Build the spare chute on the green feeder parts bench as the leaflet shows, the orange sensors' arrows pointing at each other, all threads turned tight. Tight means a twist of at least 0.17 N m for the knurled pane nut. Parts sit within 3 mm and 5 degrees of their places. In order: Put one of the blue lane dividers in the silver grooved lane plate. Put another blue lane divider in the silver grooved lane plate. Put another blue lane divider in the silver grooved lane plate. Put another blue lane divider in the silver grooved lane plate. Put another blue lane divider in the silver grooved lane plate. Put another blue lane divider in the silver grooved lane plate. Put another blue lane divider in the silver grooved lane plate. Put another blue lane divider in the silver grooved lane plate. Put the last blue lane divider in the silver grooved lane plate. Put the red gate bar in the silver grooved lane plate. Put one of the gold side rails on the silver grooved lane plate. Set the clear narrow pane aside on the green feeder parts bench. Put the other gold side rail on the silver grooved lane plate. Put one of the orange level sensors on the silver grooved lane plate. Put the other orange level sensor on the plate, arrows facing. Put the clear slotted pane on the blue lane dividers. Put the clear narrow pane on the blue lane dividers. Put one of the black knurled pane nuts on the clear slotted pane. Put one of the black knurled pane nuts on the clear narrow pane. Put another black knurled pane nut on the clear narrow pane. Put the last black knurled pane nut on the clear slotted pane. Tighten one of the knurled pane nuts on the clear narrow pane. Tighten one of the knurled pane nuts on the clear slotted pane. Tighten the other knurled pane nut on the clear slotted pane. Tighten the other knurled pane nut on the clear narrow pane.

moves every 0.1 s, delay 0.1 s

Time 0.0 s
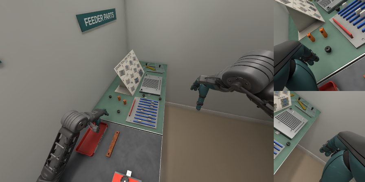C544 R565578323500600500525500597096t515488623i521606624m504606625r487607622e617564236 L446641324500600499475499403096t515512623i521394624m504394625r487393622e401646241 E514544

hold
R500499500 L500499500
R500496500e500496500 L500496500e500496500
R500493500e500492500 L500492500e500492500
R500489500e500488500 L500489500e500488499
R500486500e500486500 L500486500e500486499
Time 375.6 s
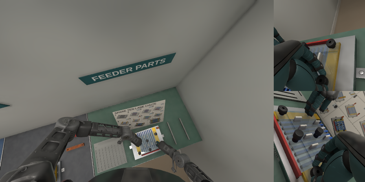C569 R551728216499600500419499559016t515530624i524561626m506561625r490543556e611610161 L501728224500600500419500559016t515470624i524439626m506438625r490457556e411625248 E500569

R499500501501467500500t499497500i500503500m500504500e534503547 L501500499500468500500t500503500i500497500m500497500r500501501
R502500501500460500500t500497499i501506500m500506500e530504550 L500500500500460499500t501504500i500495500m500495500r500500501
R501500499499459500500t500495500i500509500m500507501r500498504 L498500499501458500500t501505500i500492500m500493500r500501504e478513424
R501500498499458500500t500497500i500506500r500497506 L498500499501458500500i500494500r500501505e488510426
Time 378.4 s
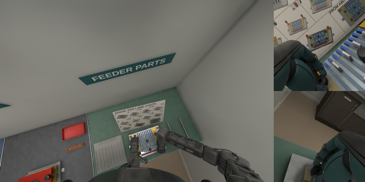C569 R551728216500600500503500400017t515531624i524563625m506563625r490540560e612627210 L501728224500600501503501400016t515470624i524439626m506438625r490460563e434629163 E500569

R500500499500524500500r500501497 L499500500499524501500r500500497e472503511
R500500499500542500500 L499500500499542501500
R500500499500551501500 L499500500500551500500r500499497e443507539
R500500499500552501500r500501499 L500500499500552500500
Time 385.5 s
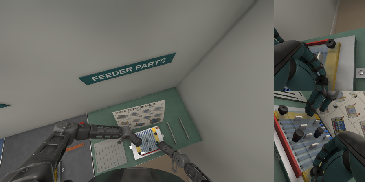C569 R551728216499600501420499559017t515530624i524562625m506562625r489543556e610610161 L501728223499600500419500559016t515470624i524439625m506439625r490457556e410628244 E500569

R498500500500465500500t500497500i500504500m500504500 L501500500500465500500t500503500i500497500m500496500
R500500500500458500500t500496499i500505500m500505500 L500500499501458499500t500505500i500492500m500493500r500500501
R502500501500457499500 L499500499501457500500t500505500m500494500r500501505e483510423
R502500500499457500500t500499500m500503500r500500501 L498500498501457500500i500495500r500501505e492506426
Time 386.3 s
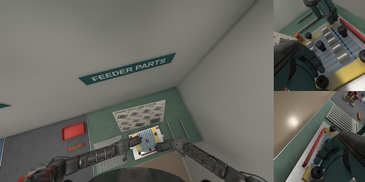C569 R551728215500600500411500454030t514525624i524569625m506569625r490540561e622617194 L501728224500600499411500454031t515477624i524430625m506430625r490459564e405633192 E500569

R499500501499451500500r500500504 L501500500501450500500e550492420
R499500500499448500500 L500500498501446500500e564487425
R499500500499443500500 L499501498501442501500e568487446
R500500500500448500500 L500500499501447501500e555494473
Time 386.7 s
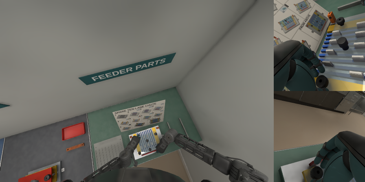C569 R551728216499600500465500406031t514524624i524569625m506569625r490540566e615625206 L501728224500600500465500407031t515476624i524430625m507430625r490460566e427629164 E500569

R499500501500468499500 L501499501501468500500
L501499501501488500500
R499500500
hold
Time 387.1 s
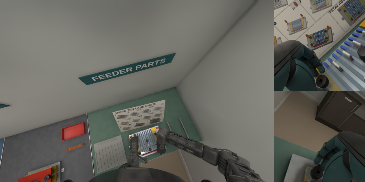C569 R551728216500600500503500400031t514524624i524569625m506569625r490540566e611627210 L501728224500600500503500400031t515476624i524430625m507430625r490460566e435628162 E500569

hold
Rt501501500i500499500m500499500 Lt500498500i500503500m500502500
Rt501511500i500489500m500489500 Lt500491500i500509500m500509500
Lt500495499i499502499m500502499r500500499
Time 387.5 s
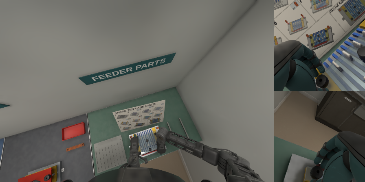C569 R551728216500600500503500400029t515525624i524568625m506568625r490540566e611627210 L501728224500600500503500400028t515475624i524432625m507431625r490460566e435629162 E500569

Rt500501500i499500500m500499500 Lt500496500i499506500m500505500r501500500
Rt500505498i499501499m500501499r500500499 Lt500502500i500505500m500504500
Rt501512496i499498498m500498497r500500497 Li500504500
Rt501515495i499494498m500495497 Lt500496499i500501499m500500499
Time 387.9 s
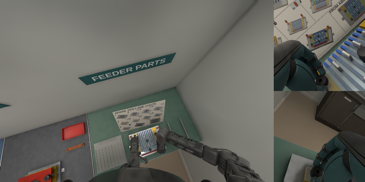C569 R551728216500600500503500400020t515530624i523564625m506564625r490540565e611627210 L501728224500600501503501400020t515472624i524438626m507437625r491460566e435629162 E500569

Rt501513496r500500497 Lt501489497i499504498m499502498r499499498
Rt501514496i499493498m500493498r500500497 L500500499500501500500t501483495i499507497m499506497r499500497
R500499498500515500500 L500500499500515500500i499508498
R500499498500535500500r500500497 L500500500500534501500m500507497r500500497
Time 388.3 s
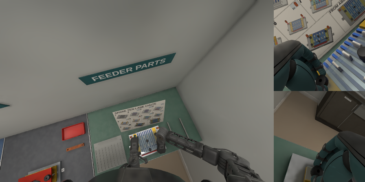C569 R551728216500600500496500400017t515531623i523563625m507563624r490540561e612627209 L501728224500600500496500400016t515469623i524438625m506438624r490460563e433629162 E500569

R500500499500548501500 L500500500500548501500i498508498r500500497e447507530
R500500499500552501500m499495498r500501497 L500499500499552500500t501488497i498507498m500506498
R500499499500552500500 L500499500499551500500t500490498i499506498m500505499r500499497
R500499499500550500500e513482467 L500500500499549500500t500488497i499507498
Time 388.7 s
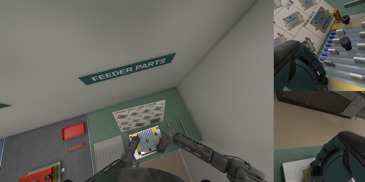C569 R551728216500600500439500421017t514531624i523562624m506562624r490541558e620620198 L501728224499600500439500421016t516470624i523438625m506438624r490460560e411632180 E500569

R500500500501547500500t503516496m500494498r500501499 L500500500499547500500t500485496m500506498r500499497e464503578
R499499500501546500500 L500500500499546500500e477499574
R499499500501545501500 L500500500499545500500i499508497r500499498e488497572
R499500500500544501500i499493498r500501499 L500500500498544500500e498495572
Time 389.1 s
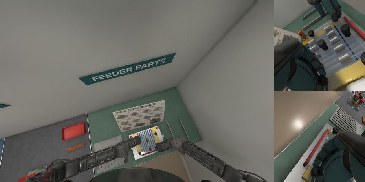C569 R551728216500600500403500477017t514531624i523562624m506563624r490542557e623614185 L501728224499600501403499477016t516470624i524439625m506439625r490458557e401633210 E500569

R499500500500544500500 L500500500498543500500e507494568
R498500500501545500500 L501500500499545500500e518491569
R497499501501546500500 L501500500499547500500e528489569
R499499500501537500500 L501499501499538501500
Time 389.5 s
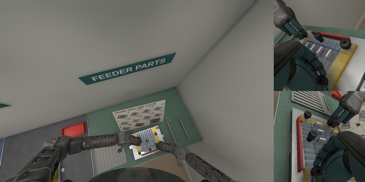C569 R551728216499600500408499540017t514531624i523562624m506562624r490543556e615610166 L501728223500600501408500539016t515470624i524439625m506439625r490458556e407629238 E500569

R500500500501520500500 L500499501499520501500
Rt505516495i499494499
L501500500
Lt499491497i498505498m500503498r500499499
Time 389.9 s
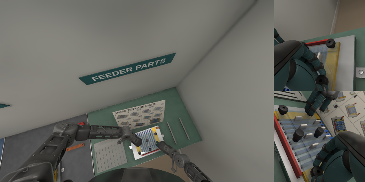C569 R551728216499600501421499562017t515531624i523563625m506562625r490543556e608610159 L501728224500600500421499562016t516470624i524439625m506439625r490458556e411628244 E500569

R499500500 Li498505499
Rt502512496i499495498m500495498 Lt499492498i499503499m500502499
R499500500500497500500t501504499i500498499m500498499 L500500501500497500500t500497499i500501499m500501500r500501501
R499500500500492500500t500499500i500501500m500501500e508501509 L500500500500492500500t500501500i501499500m500499501
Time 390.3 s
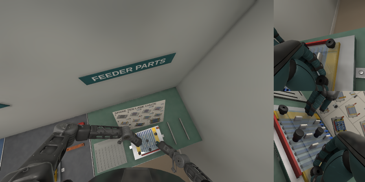C569 R551728216499600501420499561018t515530624i523562625m506562625r490543556e609610159 L501728224499600500420499560017t515471624i524438625m506438624r490457555e411628243 E500569

R499500501500478500500t500497500i500504500m500503500e523503528 L500500500500478499500t500503500i501497500m500497500
R499500500500465500500t500496500i500505500m500505500 L501500499500465499500t500504500i500495500m500495500
R502500501500458500500t500495499i500506500m500506500r500498504e530506551 L500500499500458500500t500505500i500494500m500494500r500501504
R502500500499457500500t500496500r500497506 L499500499501457500500t500503500r500502506e484510426
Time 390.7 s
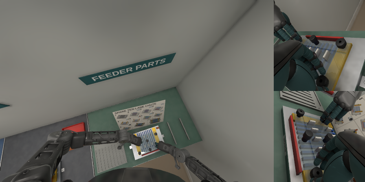C569 R551728216500600501402499522028t515525624i523568625m506568625r490542557e620611175 L502728224500600499402500522027t515475624i524433625m506433625r490458557e403631227 E500569

R500500499499457500500t500498500r500498507 L497500499501457500500m500497500r500502506e492506427
R500500501500457500500r500500506 L498500500501457500500i499499500r500501505e502504429
R501500500499457500500t500501500r500500504 L500500500501457500500r500500504e512501429
R501500500499457500500 L500501499501456500500e521500431
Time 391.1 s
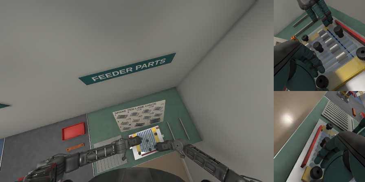C569 R551728216499600501408500461032t515523624i523570625m506570625r490540565e622616189 L501728224500600499408499461031t515477624i524431625m506430625r490460565e403633198 E500569

R500500501500455500500r500500501 L501500500501454500500e534496426
R499500500500452500500 L501500500502451500500e550491420
R500500500499449500500 L499500498501448500500
R499500500499445499500 L498501498501444500500e571484442
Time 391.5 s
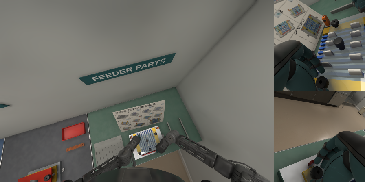C569 R551728215499600500454500411031t515524624i523570625m506570625r490540566e617623201 L501728224500600500454500411031t515477624i523431625m506430625r490460566e421630168 E500569

R499500501500447499500 L499501499501446501500e558492472
R499500501500466500500 L501499500501465501500
hold
hold
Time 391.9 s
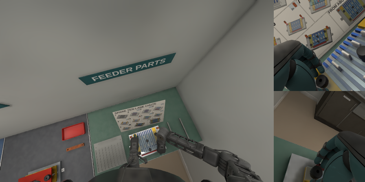C569 R551728216499600500503500400031t515524624i523570625m506570625r490540566e611627209 L501728224500600500503500400031t515477624i523431625m506430625r490460566e437628160 E500569

R499500499500500499500
hold
R500500500500500500500
R500500500
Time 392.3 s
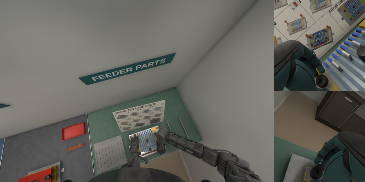C569 R551728216500600500503500400031t515524624i523570625m506570625r490540566e611628209 L501728224499600500503500400031t515477624i523431625m506430625r490460566e437628161 E500569

Rt500507500i501494500m500494500 Lt500493500i500506500m500506500
Rt500512500i501489500m500489500 Lt500488500i500510500m500511500
Rt500506500i500494500m500495500 Lt500494500i500505500m500505500
Rt500503499i499501500m500501500r500500499 Lt500496499i500500499r500500499
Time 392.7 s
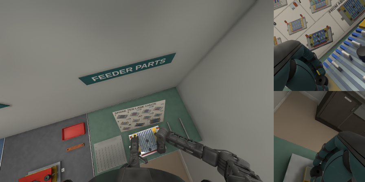C569 R551728216500600500503500400019t515529625i524563626m506563625r490540566e611628209 L501728224499600500503500400019t515471625i524437625m506437625r490460566e437628161 E500569

Rt501509496i499499498m500499498r500500497 Lt501490497i499502499m500502498r500500497
Rt502515495i499495498m500496498 Lt501484495i499506498m500506497
R500500499500505500500m500496498r500500497 L500500501501504500500t501486495r500500497e490504506
R500500499500523500500t501515496i499493499m500494498r500500497 L500500501500522500500t501485495i499508498m500507497r500500497e465509519
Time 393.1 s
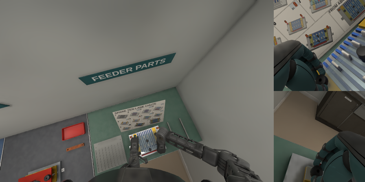C569 R551728216500600500501500400018t515531624i524563625m506563624r490540563e611628209 L501728223499600501501501400017t515468624i523437625m506436625r490460563e436628161 E500569

R500500499500541500500 L499500501500541500500
R501499498500551500500t502515496i499493498r500500497 L499500501499551500500m500507498r500499497e442508540
R501499498500552500500 L501500501500552500500
R500500499500550500500t504516495r500501497 L501499501500550500500r500499497e449508570
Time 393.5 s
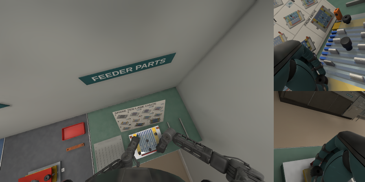C569 R551728216500600500434500425017t513531624i524562625m506562624r490540559e618621199 L501728224499600501434500425016t516469624i523438625m506438624r490459559e414632177 E500569

R500500499500548501500i499495498 L501499500499548500500
R500499500500546501500e508483467 L500500500499546500500e471500576
R500499499500545500500r500501499 L500500500499545500500t500484495i499505498m500505498r500499499e484497570
R499500499501545500500 L501500500499544500500e493495570
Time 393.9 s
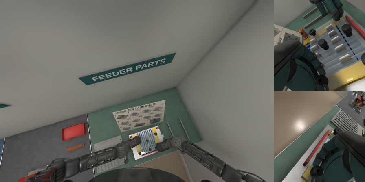C569 R551728216500600500404500473017t514531624i524563625m506563624r490542557e622615186 L501728224499600501404499473016t516469624i523438625m506438624r490458557e401633207 E500569

R499500499501544500500 L501500500498543500500e502493571
R499499499500543500500r500501499 L502499500498543500500e511491572
R498499500500543501500 L502499500499543499500
R497499500501544501500 L502499500499544500500e533483576
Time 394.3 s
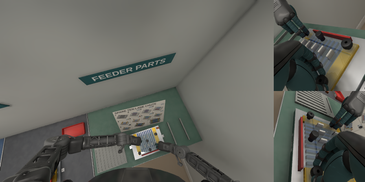C569 R551728216499600500406499534017t514531624i524562624m506562624r490543556e618611171 L501728223500600501406499534016t516469624i523438624m506438624r490458556e405629236 E500569

R498499500501535500500 L501499500499535500500
R499499499500519500500 L501499500499518500500
L501499500499505500500t498484495r500499499
hold
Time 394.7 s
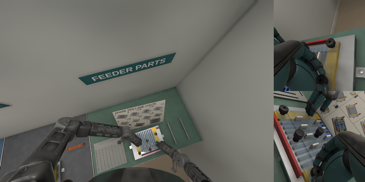C569 R551728216499600500421499562017t514531624i524562624m506562624r490543556e608610158 L501728224500600500421499561016t517469624i523437624m506438624r490457556e413625250 E500569

hold
R499500500500497500500t502508498i499497499m500497499 L501500500500497500500t499492498i500503499m500503499
R499500500500492500500t501500500i500500501m500499500 L501500500500492500500t501500500i500500501m500501500r500501501
R498499501500479500500t500498500i500502500m500502500e524502529 L502499499500480500500t500502500i500498500m500498500
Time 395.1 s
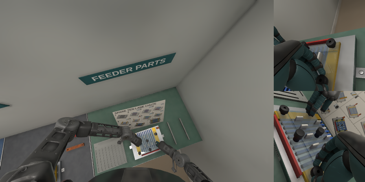C569 R551728216499600500418499558018t514530624i524563625m506563624r490543556e610610160 L501728224499600500418499557018t516470624i524437625m506438625r490457556e412626248 E500569

R499500500500467500500t500497500i500504500m500505500 L502500499500467499500t500503500i500496500m500496500
R501500500500461500500t500498500 L500500499500460499500t500502500i500496500m500495500
R503500500500459500500e522506547 L498501499501458500500i500498500e478514425
R502500500500458500500t500498500i500502500m500502500r500499503 L497501499501458500500t501500499e487510427
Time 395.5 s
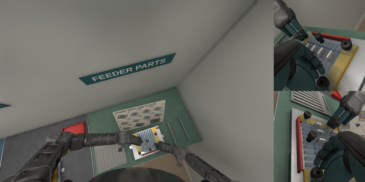C569 R551728216500600501400500510026t514526624i524566625m506567624r490543556e622612179 L502728223500600499400500509026t516474624i524433625m506433625r490458557e402631225 E500569

R500500500500457500500i500502500m500502501r500499505 L498500500501457500500e497507428
R500500501499456500500i500502501r500499505 L498500500501456500500e506504429
R500500501499455500500t501499500r500499506 L500500499501455500500t499501500i500499500m500499500r500501504e516502430
R500500501499453500500i500501500m500501500r500499505 L501501500501452500500t499502501i500498501m500498501r500501505e529500423
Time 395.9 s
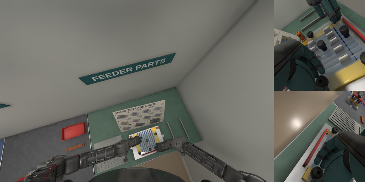C569 R551728216500600501414500449030t514525624i524569626m506569625r490541562e621617193 L501728224500600499414500449027t517474624i524433625m506432625r490458558e403633197 E500569

R499500500500449500500r500499504 L500501500501448500500t498502501i500498501r500501505
R500500500500446500500i500501500 L499501498501444500500i500498500r500501505e558491424
R500500500499442500500 L498501498501441501500i500499500r500501504
R499500501499447499500 L499500500502446501500e560492464
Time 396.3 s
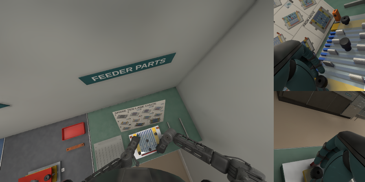C569 R551728215499600500475500403031t515524624i524570625m506570625r490540566e615625206 L501728224500600499474499403031t515476625i524431625m506431626r490460564e425630167 E500569

R499500501500468499500 L500499500501467501500
L499499500501488501500r500500501
L500500500
hold
